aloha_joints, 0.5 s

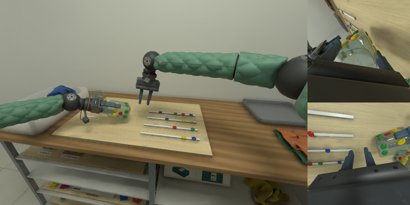R joints 105 3 -96 79 -65 79 -132, 745 280 944, -11 18 -98, -42 88 21, 31. L joints 103 88 -108 117 144 -29 -18, 699 425 900, 55 -76 -34, 43 61 -66, 100. Torso joints 475. Camera 149 35 1264, 85 27 -45, 31 -95 0
[1.798, 1.544, -1.891, 2.040, 2.516, -0.508, -0.307, 0.91, 1.839, 0.057, -1.678, 1.384, -1.140, 1.381, -2.300, 0.28, 0.475]

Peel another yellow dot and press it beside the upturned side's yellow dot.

[1.797, 1.545, -1.890, 2.040, 2.524, -0.508, -0.315, 0.82, 1.861, 0.199, -1.800, 1.489, -1.220, 1.375, -2.186, 0.28, 0.475]
